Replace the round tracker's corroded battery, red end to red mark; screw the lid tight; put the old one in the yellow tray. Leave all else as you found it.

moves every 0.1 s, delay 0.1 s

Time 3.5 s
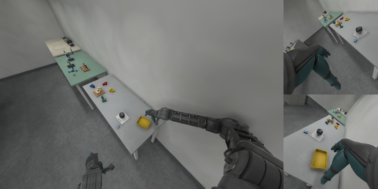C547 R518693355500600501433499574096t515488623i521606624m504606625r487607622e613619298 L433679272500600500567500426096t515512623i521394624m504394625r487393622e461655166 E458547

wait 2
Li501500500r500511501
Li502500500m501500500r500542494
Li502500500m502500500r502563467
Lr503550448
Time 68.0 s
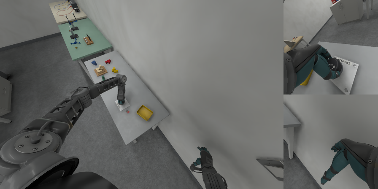C559 R590689244500600500561500580096t515488623i521606624m504606625r487607622e573627134 L450703355501600500503500600049t525485624i522420625m504423625r490457555e414616313 E537559

Lt481464489i501520496
L498500500500500500500t489475494i500513498m501511497
L497499500500494500500t497494500i500503500m501503500
L496499500501489501500t501501500i500498500m500499500
L496499501501490501500t502503500i500496500m500497500
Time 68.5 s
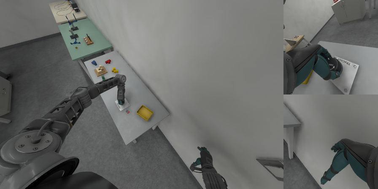C559 R591689244500600500561500580096t515488623i521606624m504606625r487607622e573627134 L450703355501600500496500600051t523487624i522420625m504422626r490457555e412616312 E537559

L497497501500492500500t502507500i500493500m500494500r500501501
L499494501500491500500t496510500i501490500m501489500r500501505
L501490500500486500500t493506500i501496500m502490499r500502507
L502484498500475499500t493502500m502496500r500502507
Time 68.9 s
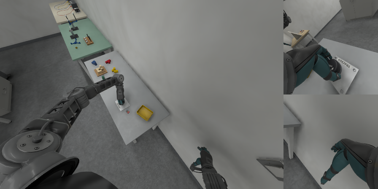C559 R590689244500600500561500580096t515488623i521606624m504606625r487607622e573627134 L449701355500600500481500598069t522495624i523411625m505413626r490458559e408615311 E537559

L502481496500464499500t495499500r500501505
L504482491500454500500t497499500r500501503e450486483
L508486486499448499500t498491500i501508500m500508500r500500502e446480479
L511492481499445498500t499488500i501512500m500512500e447475477
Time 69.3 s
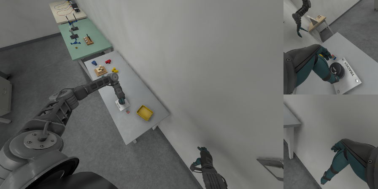C559 R590689244500600500561500580096t515488623i521606624m504606625r487607622e573627134 L450693353499600500432499573069t516495624i523412625m506411626r490460565e388610305 E537559

L512498479499447498500t499489500i500512500m500512500r500500501e454470479
L512500481499456497500t500490500m500511500
L510501485500465498500t500497500i500505500m500506500
L509501487501469499500t500498500i500504500m500504500
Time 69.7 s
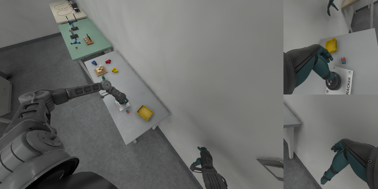C559 R590689244500600500561500580096t515488623i521606624m504606625r487607622e573627134 L455692345502600500401502512041t515481625i523425625m506426626r490460566e374598299 E537559

L507501487501472499500t500497500
L505501490500478498500t500495499i500502500m500503499r500500499
L505501492500483498500t500499500m500500499r501500500
L505501493500485499500t500499500m500499500r500500501
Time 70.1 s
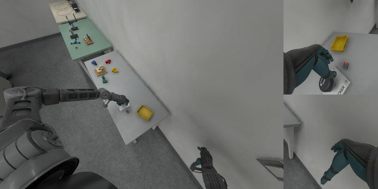C559 R590689244500600500561500580096t515488623i521606624m504606625r487607622e573627134 L458693341503600501403503475033t515478624i524429625m506430625r490460566e371592299 E537559

L505501493500485499500r500500501
L505501493500485500500e495512488
L505501493500485500500
L504502494500485499500
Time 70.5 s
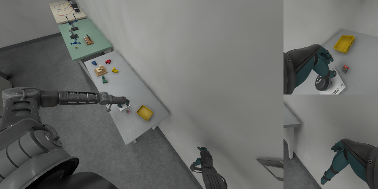C559 R590689244500600500561500580096t515488623i521606624m504606625r487607622e573627134 L460693337503600502411504455034t515478624i524429625m506428625r490460567e369596294 E537559

L505508492500480499500
L507515489501474499500
L505521490501477500500
L503524495501487500500
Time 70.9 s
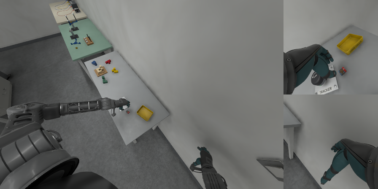C559 R590689244500600500561500580096t515488623i521606624m504606625r487607622e573628134 L462698333504600503429505430034t515478624i524429625m506428625r490460567e369615277 E537559

L501519501501495500500
L501513500
L501508499
hold
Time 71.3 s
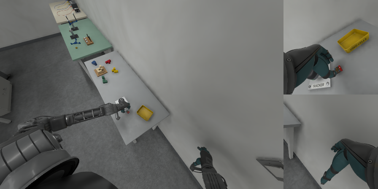C559 R590689244500600500561500580096t515488623i521606624m504606625r487607622e573628134 L463705333504600504434506425034t515478624i524429625m506428625r490460567e372621273 E537559

hold
hold
hold
hold
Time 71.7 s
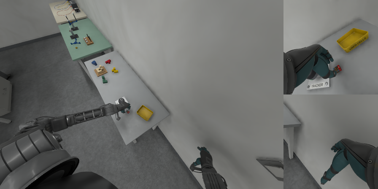C559 R590689244500600500561500580096t515488623i521606624m504606625r487607622e573628134 L463706333504600504434506425034t515478624i524429625m506428625r490460567e372621273 E537559

hold
L500504500
L501508501500499500500
L502514502500498500500
L503519503
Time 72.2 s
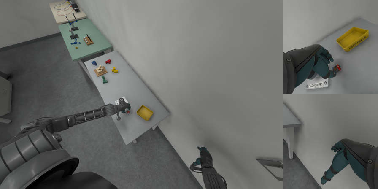C559 R590689244500600500561500580096t515488623i521606624m504606625r487607622e573628134 L463709333504600504435506424034t515478624i524429625m506428625r490460567e374624272 E537559

L503521503500499500500
L502519502500499500500t500495500i500505500m500505500
L501513501
L500508501t500495500i500505500m500505500
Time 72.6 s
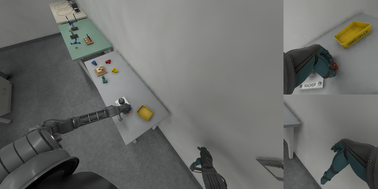C559 R590689244500600500561500580096t515488623i521606624m504606625r487607622e573628134 L464716334504600504436506423028t515475624i524433625m506432625r490460567e378628271 E537559

Lt500495500i500505500m500505500
Li500505500m500505500
Lt499494500i500505500m500505500
Lt499493500i500505500m500505500
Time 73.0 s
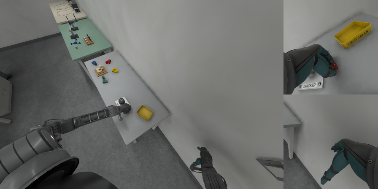C559 R590690244500600500561500580096t515488623i521606624m504606625r487607622e573628134 L464716334503600504436505423022t516475625i524439626m506438625r490460567e378628271 E537559

Lt499492499i500505500m500505500
Lt499496499i500502500m500506500
Lt500490498i499503499m500502499r500500499
Lt501481496i499506498m500505497r500500497
